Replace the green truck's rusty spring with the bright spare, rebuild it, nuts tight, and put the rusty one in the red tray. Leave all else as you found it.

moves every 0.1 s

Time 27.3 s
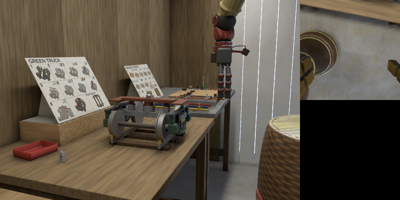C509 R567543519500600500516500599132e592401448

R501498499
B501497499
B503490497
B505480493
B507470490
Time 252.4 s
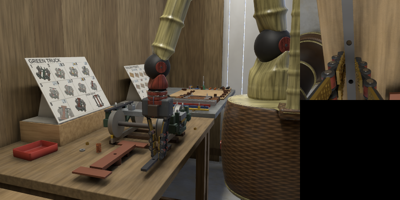C509 R505582473500600500407500537017e549418486

hold
hold
R502481501
R502463502
R502445503
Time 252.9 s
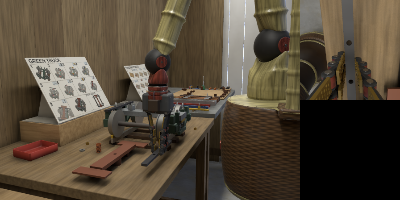C509 R505575473500600500407500537017e553413487

R504440506
R504437510
R506439515
R509442523
R512447531
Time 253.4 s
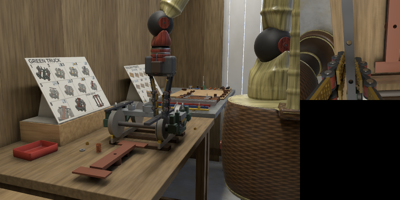C509 R507546479499600500407500537017e576398495

R516459542
R520471550
R522487556
R522498558
R522509558
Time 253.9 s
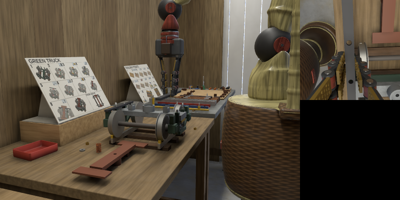C509 R517535503500600498407500537017e592393503

R521515556
R522519555
R521520554
R519517548
R516513538
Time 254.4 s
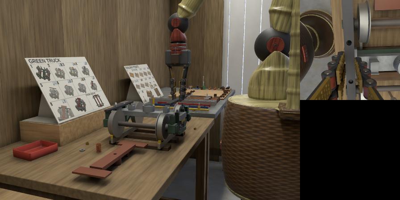C509 R526544530500600498407500537017e590394509

R510507522
hold
hold
hold
hold
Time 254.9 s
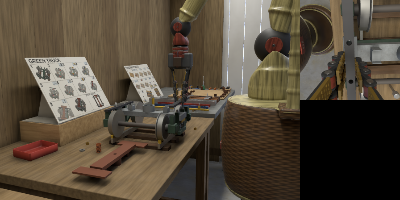C509 R529546535500600500407500537017e589395511

hold
hold
R501498501
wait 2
R501499501
R501501501
R501503500
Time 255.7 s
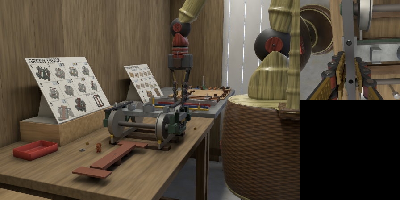C509 R529547535500600500407500537017e589395511

R502504500
R502505500
R501504500
R501502501
R501499501
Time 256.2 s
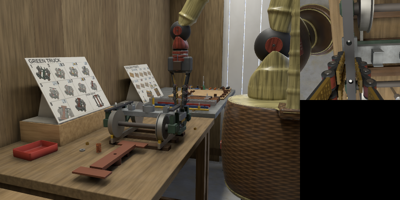C509 R529550535500600500407500537017e586396512

hold
hold
hold
R501505500
R501511500
R501513501
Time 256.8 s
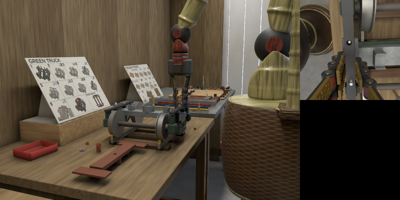C509 R529553535500600500407500537017e584397513

R500509501500500501500
hold
hold
R501501500500500500515
hold
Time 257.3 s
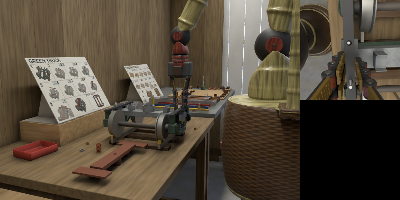C509 R528555535500600500407500537017e582398514

hold
hold
hold
R502499501
hold
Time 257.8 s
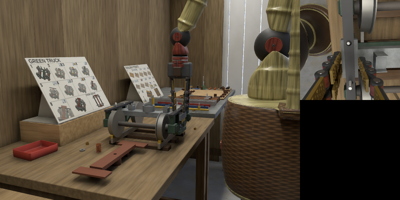C509 R528556535500600500407500537032e582398514

hold
hold
R501499500
hold
hold
hold
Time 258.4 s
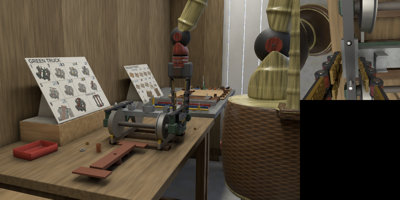C509 R529556535500600500407500537032e582398514

R501486501
R501473502500501500500
R501468508500503501500
R502473517500507500500
R500478533500513500500
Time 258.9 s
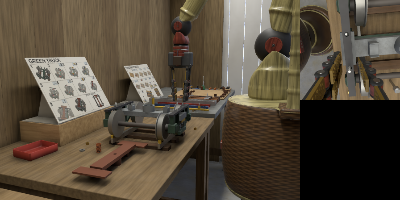C509 R529544540499600500410499543032e590395511

R498480548500519499500
R498485557500522499500
R499491561500524500500
R499499561500524500500
R499507560501524499500
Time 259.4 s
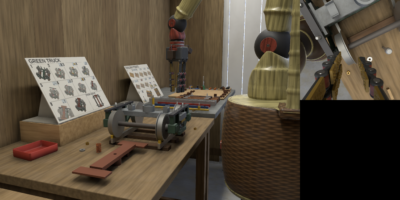C509 R527540568499600498433501574032e586396521

R499519557501523499500
R499531552502521500500
R500545543502517500500
R500553532502513500500
R500555518501508500500
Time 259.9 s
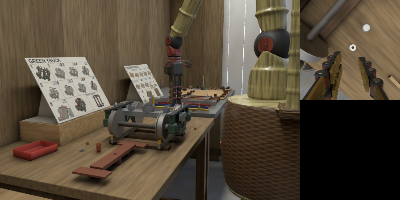C509 R527560591500600499459501591032e573407541

R500551508501504500500
R501544502
R501538499
R500532498
R501528497
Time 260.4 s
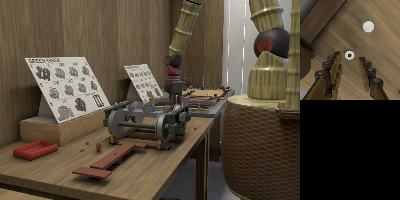C509 R527581592500600499461501592032e563420553

R500516499
R501506499
hold
hold
hold
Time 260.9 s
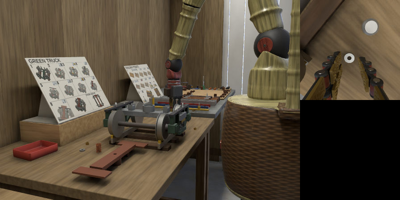C509 R527584592500600499461500592032e562423555

hold
R500498498
R500498497
hold
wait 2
R500507499
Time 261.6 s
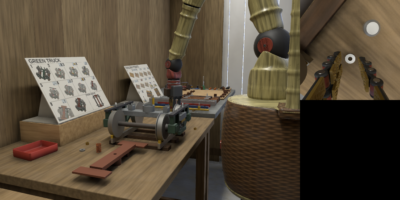C509 R527584591500600499461500592032e561423555

R500515499501500500480
R500514499
hold
hold
hold
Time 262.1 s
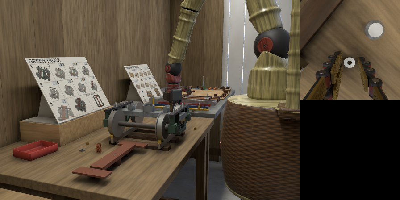C509 R526589592500600500461500592027e559426556

hold
hold
hold
hold
R501498499500500500490
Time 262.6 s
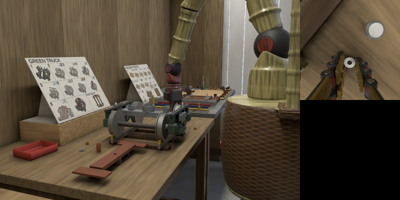C509 R526589592500600500461500592019e559426556

hold
hold
R500498499
R500492499
R500486499
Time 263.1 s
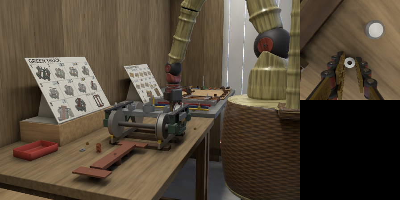C509 R526588592500600500461500592019e560425556

R501481499
R501481498
R501487499
hold
hold
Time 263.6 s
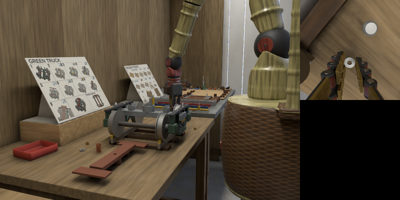C509 R526581591500600500461500592019e562421553

hold
hold
R501482498
R501465497500501501500
R501445494500503501500
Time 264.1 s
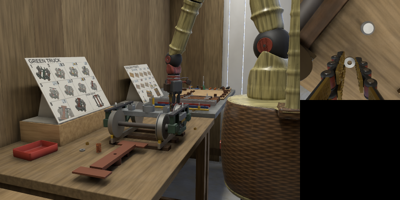C509 R526576591499600500461499592019e565417550

R503437489500505500500
R503433482500508499500
R504437474499512499500
R505446463499517499500
R506458453499522500500
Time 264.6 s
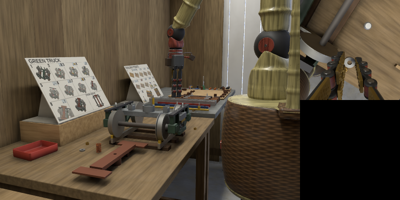C509 R528545581499600501478499597018e580400530

R507475445499526500500
R509491441498528500500
R509505442498528500500
R508513445498526500500
R506516455498521500500
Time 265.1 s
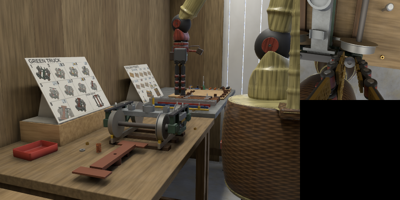C509 R531542553499600501523499597019e590395515

R506515467498516500500
R504509482498509500500
hold
hold
hold
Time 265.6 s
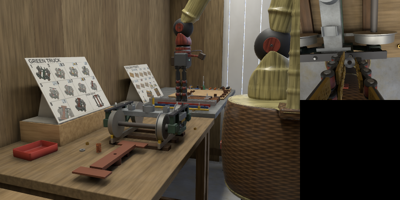C509 R532546544500600500537500593018e590395513

hold
hold
R502499501
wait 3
R501499500
R501500500
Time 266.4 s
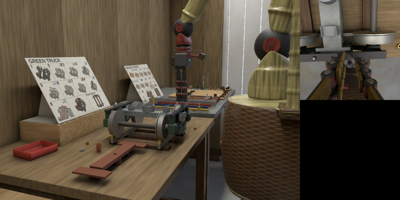C509 R532546545500600500537500593018e590395513

R501503500
R501505501
R501506500
R501505500
hold
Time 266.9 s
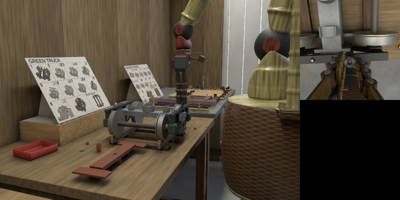C509 R532549545500600500537500593018e588396514

hold
hold
R501502500
R501506501
R501508501
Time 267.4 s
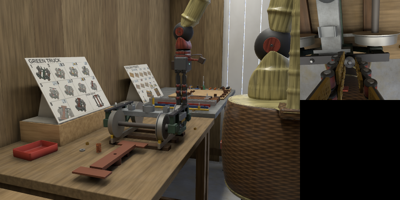C509 R532551545500600500537500593018e586397515

R501507500
R501504500501500501500
hold
hold
R502499500500500500515
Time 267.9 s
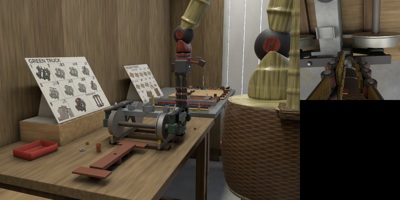C509 R532553545499600500537500593018e585397516

R502499500500500500513
hold
hold
R501499500
hold
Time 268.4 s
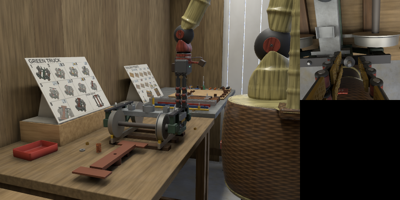C509 R532553545499600500537500593031e585397516

hold
hold
R500488500
R498476499
R486470495500500500500
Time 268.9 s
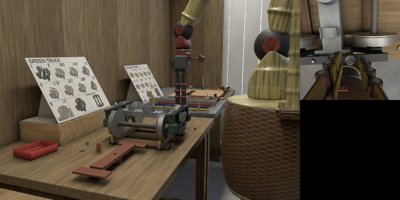C509 R532547544499600501537500593032e588396514

R472474490
R453478485
R440480480
R433482478
R432485477
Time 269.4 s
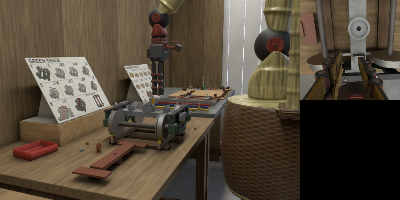C509 R504537536500600501537499593032e580396512

R433490477
R433494476
R432500477
R431505477
R432512478
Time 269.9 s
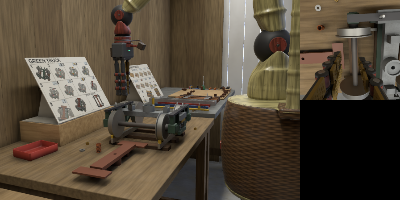C509 R469537524501600501537499593032e556404511

R434518478
R439528480
R443536481
R451548484
R459555487
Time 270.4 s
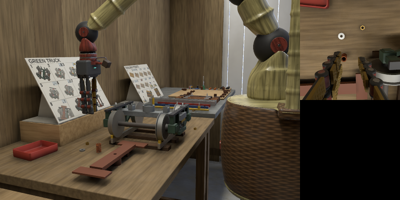C509 R440555514501600500537499593032e529423509

R471563491
R480564494
R491556498
R497542500
R500522501
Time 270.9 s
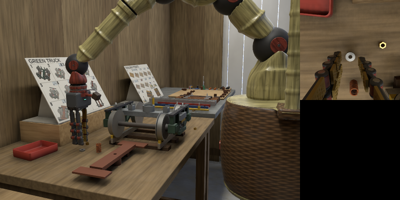C509 R432582511501600500537499593032e514444508

hold
R501499502
hold
hold
hold
hold
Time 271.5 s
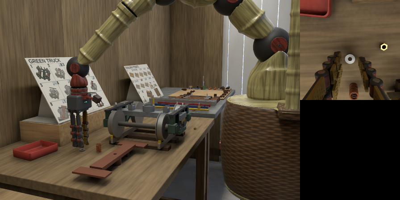C509 R432583512500600500537500593032e514446508

hold
hold
R502507501
R501516501500500500481
R502515501
R501505500
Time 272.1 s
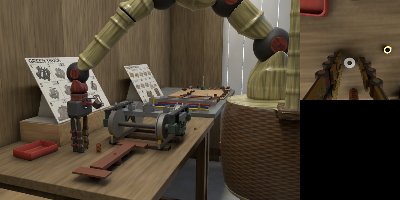C509 R432589512500600500537500593032e512449508

hold
hold
hold
hold
hold
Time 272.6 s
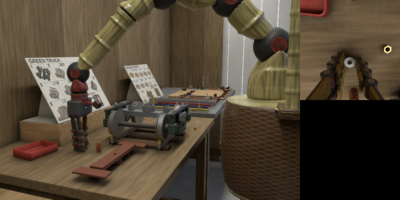C509 R432588512500600500537500593019e512449508

hold
R502500501
R502500501
R501494501
R501488501
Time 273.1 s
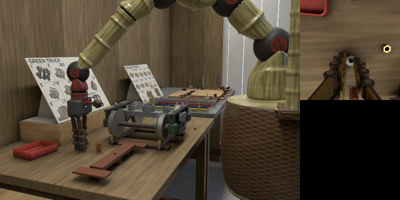C509 R432587512500600500537500593013e512449508

R501481501
R502480500
R502486500
R501493500
hold
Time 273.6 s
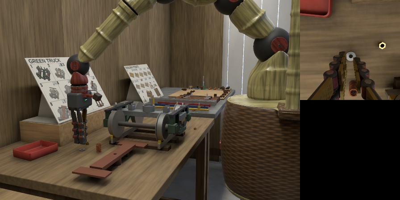C509 R432581512500600500537500593013e515444508

hold
hold
R501501502500500500519
R500505504
hold
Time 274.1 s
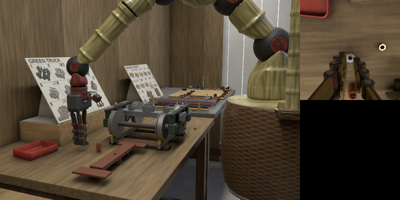C509 R432583512500600500537500593013e514446508

hold
hold
R502498500
hold
hold
hold
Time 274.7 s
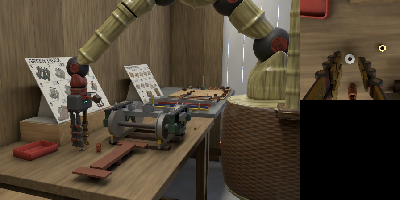C509 R432583512500600500537500593032e514446508

R501508500
R502516500500500500481
R502515500
R501505501
hold
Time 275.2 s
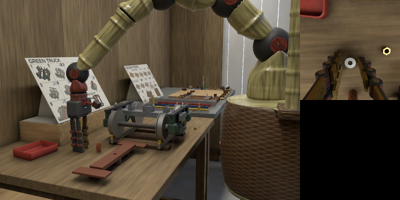C509 R432588512500600500537500593029e512449508

R502498501
hold
hold
hold
hold
